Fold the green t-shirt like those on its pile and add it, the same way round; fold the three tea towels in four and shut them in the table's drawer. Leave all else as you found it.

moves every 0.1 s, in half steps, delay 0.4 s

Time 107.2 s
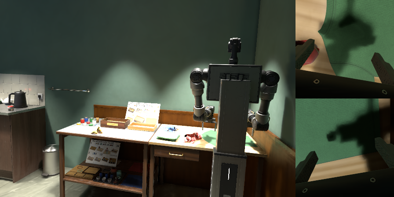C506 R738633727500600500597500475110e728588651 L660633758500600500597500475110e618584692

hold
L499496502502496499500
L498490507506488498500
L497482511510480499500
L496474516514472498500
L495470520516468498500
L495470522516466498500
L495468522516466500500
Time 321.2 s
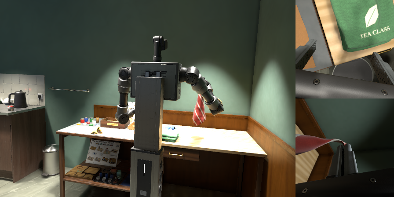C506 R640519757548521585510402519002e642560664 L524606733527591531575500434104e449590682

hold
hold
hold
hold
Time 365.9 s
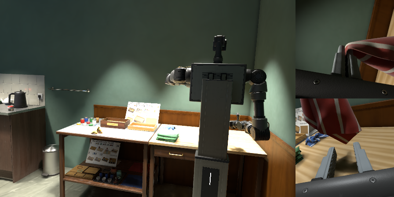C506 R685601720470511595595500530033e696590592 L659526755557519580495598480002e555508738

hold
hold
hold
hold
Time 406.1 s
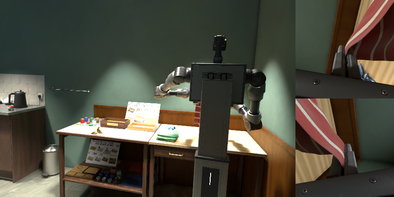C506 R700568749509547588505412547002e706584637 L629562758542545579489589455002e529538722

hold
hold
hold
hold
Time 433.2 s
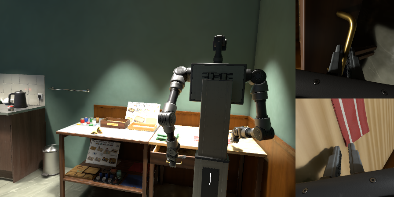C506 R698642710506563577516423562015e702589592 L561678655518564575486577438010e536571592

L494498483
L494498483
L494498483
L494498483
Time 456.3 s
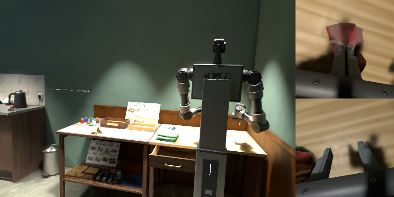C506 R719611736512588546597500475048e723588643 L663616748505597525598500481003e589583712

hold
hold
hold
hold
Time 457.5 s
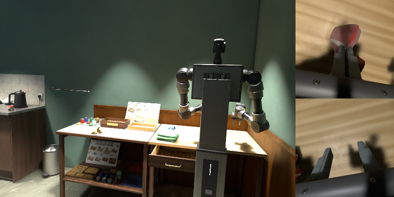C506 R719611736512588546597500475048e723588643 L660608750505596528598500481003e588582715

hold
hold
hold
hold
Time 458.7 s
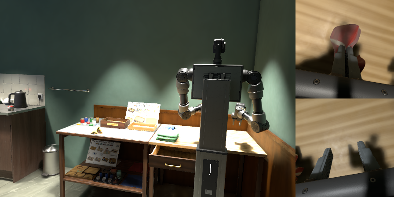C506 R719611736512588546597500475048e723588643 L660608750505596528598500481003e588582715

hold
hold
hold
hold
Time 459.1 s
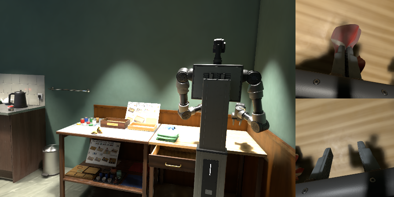C506 R719611736512588546597500475048e723588643 L660608750505596528598500481003e588582715

hold
hold
B498500500
B490500500
B476500500
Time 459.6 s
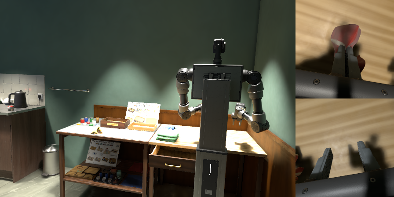C506 R719611736512588546597500475048e723588643 L660608750505596528598500481003e588582715

R498496494500500500500 B461500501
B450500501
B444500501
L499498496502500499500 B440500501
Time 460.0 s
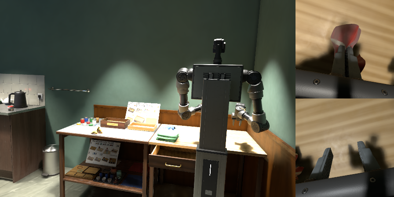C506 R718612735512588545597500475048e722588641 L660609748505596528598500481003e587582714

B444500501
B450500501
B461500501
B474500501
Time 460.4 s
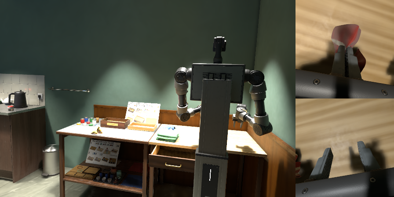C506 R711611713512588546597500475048e717588623 L653608726505596528598500481003e581582695

hold
hold
hold
hold
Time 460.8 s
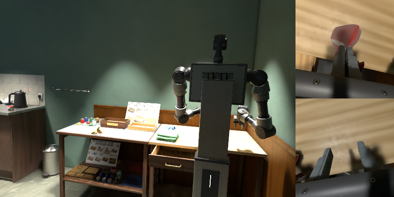C506 R705610694512588546597500475048e711588603 L647608707505596529598500481003e575582675

hold
hold
hold
hold
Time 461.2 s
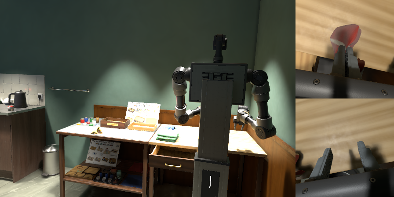C506 R705611695511588545597500476048e710588600 L647609708505596528598500481003e574582672

hold
hold
hold
hold
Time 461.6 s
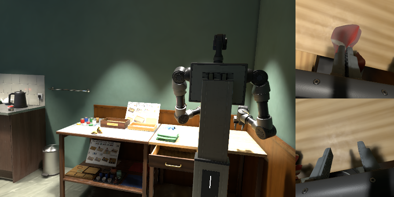C506 R705611693512588546597500476048e710588600 L647608707505596529598500481003e574582672

hold
hold
hold
hold
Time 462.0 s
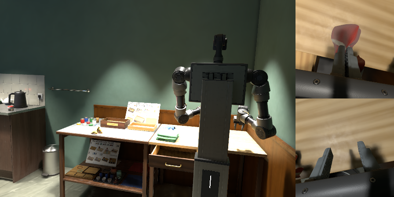C506 R705611694512588546597500476048e710588600 L647608707505596529598500481003e574582672

hold
hold
hold
hold
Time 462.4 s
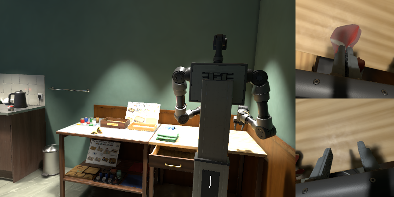C506 R705611694512588546597500476048e710588600 L647609707505596528598500481003e574582672

hold
hold
hold
hold
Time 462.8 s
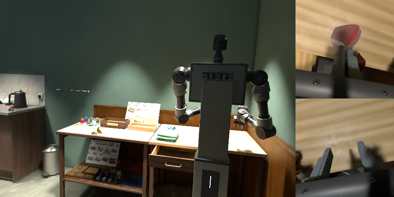C506 R705611694512588546597500476048e710588600 L647608707505596529598500481003e574582672

hold
hold
hold
hold
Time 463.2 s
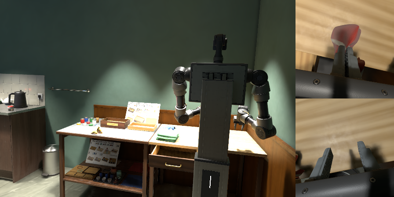C506 R705611694512588546597500476048e710588600 L647608707505596529598500481003e574582672

hold
hold
hold
hold
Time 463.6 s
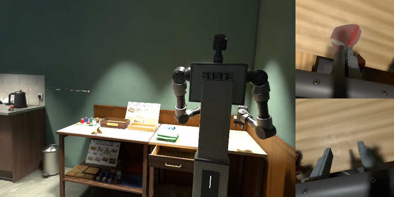C506 R705611694512588546597500476048e710588600 L647608707505596529598500481003e574582672

hold
hold
hold
hold
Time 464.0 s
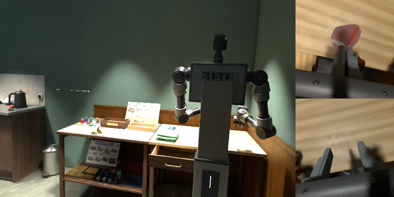C506 R705611694512588546597500476048e710588600 L647608707505596529598500481003e574582672

hold
hold
hold
hold
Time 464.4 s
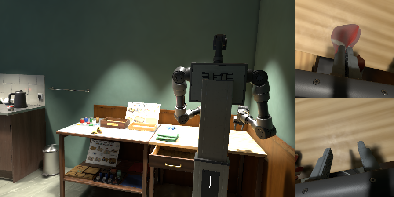C506 R705611694512588546597500476048e710588600 L647608707505596529598500481003e574582672

hold
hold
hold
L489500490
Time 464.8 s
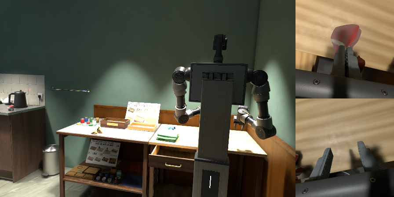C506 R705611694512588546597500476048e710588600 L647608707505596529598500481003e574582672

L474500480502500499500
L459500469502502499500
L451500463502502499500
L448500460504502499500
L446500458504502499500
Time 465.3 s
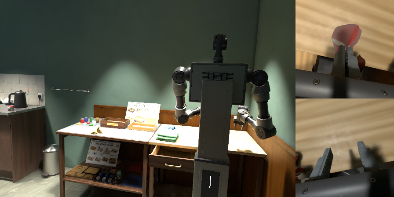C506 R705611694511588546597500476048e710588600 L645608706505596529598500482003e573582672

L448502460502502499500
L448502460502502499500
L448500460502502499500
L446500458502502499500
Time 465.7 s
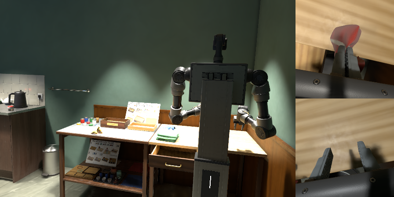C506 R705611694511588546597500476048e710588600 L635608698506595531598500480003e562584671

L446500460504502499500
L446502460
L448502460502502499500
L448502460502502501500
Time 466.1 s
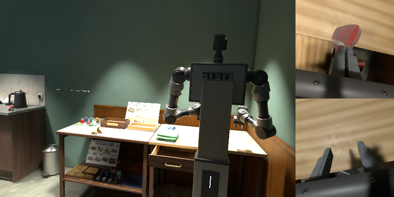C506 R705611694511588546597500476048e710588600 L624608690507594533598500479003e549583670

L448508466501502502500
L447520470498502501500e439478495
L448530476494502502500
L448538483492500502500
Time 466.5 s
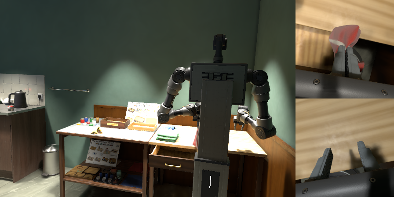C506 R705611694511588546597500476048e710588600 L613609682509593535597500477003e536581670

L448542485490500503500
L450544484492500502500
L462548487492502502500
L475554490490502501500
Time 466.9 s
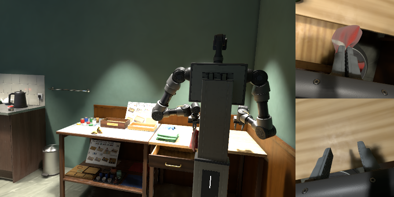C506 R705611694512588546597500476048e710588600 L602613676508594533597500476003e524577669

L490560492486500502500
L498564494488500503500
L499552498491500504500
L498538501495500503500
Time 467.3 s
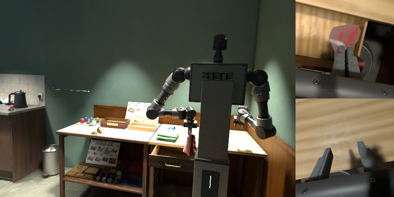C506 R705611694512588546597500476048e710588600 L593623674506596527597500476003e513573663

L500518500
L501506502500500500500
L501500502
hold
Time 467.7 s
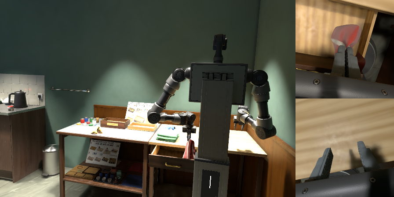C506 R705611694511588546597500476048e710588600 L592635672505598519597500476003e515578647

hold
hold
hold
hold
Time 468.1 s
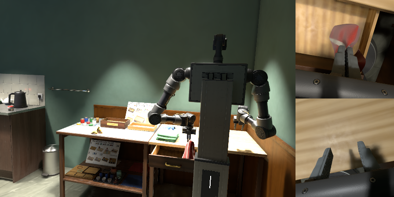C506 R705611694512588546597500476048e710588600 L592636672504598518597500476003e517580643

L499500498
hold
hold
hold
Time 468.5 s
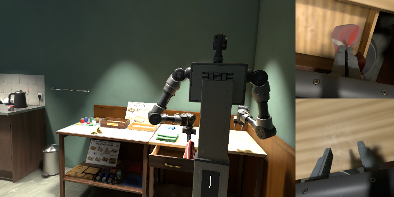C506 R705611694512588546597500476048e710588600 L592636672504598518597500476003e517580643

hold
hold
hold
hold
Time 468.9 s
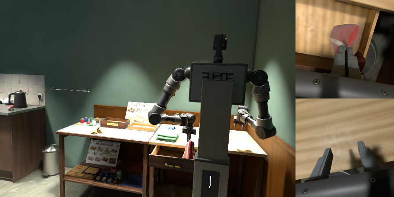C506 R705611694512588546597500476048e710588600 L592636672504598518597500476003e516580644

hold
hold
hold
hold
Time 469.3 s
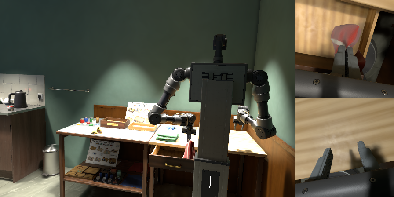C506 R705611694512588546597500476048e710588600 L592636672504598518597500476003e516580644

hold
hold
hold
hold
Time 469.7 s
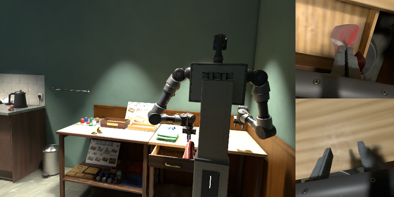C506 R705611694512588546597500476048e710588600 L592636672504598518597500476003e516580644

hold
L496508501
L492520502501500502500
L485530504501500504500
L477534508502500506500
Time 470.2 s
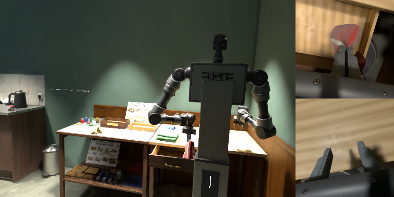C506 R705611694512588546597500476048e710588600 L592636672504598518597500476003e516580644

L471532510501500504500
L466528511503500503500
L461524510503500503500
L460524513503500503500
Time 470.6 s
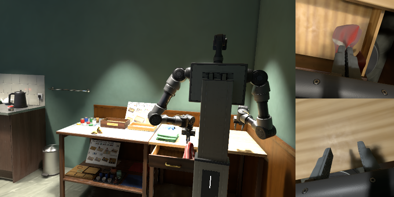C506 R705611694512588546597500476048e710588600 L591640673503598519597502476003e517580640

L462526512501500504500
L462526512501500504500
L464526513
L466528511500500500500
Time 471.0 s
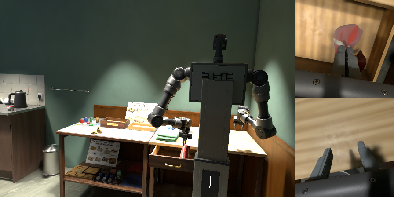C506 R705611694512588546597500476048e710588600 L583646675500598520597505476003e518581628

L465532509499500498500
L465532507e557504450
L467530509498500499500e547504467
L467530509e535504485
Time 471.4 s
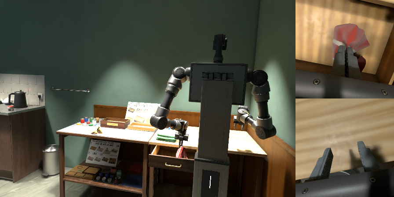C506 R705611694512588546597500476048e710588600 L576651677499598520597506476003e524581613

L466530511498500499500e525504493
L468532511499500496500
L468530511497500490500
L471530508494500485500
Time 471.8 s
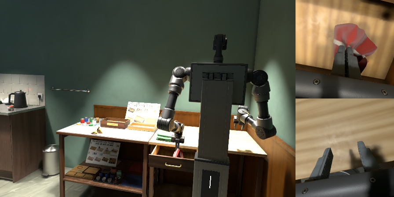C506 R705611694512588546597500476048e710588600 L569659679500598518597505475003e535582603

L471528508494500483500
L471530508493500481500
L471530508493500481500
L473530507491500482500
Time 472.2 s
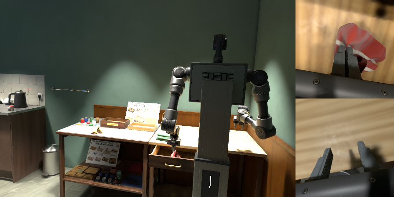C506 R705611694512588546597500476048e710588600 L562665681505598517597500475003e541583602

L473530507491500482500
L473528509493500481500
L477522506494500485500
L483516505496500491500
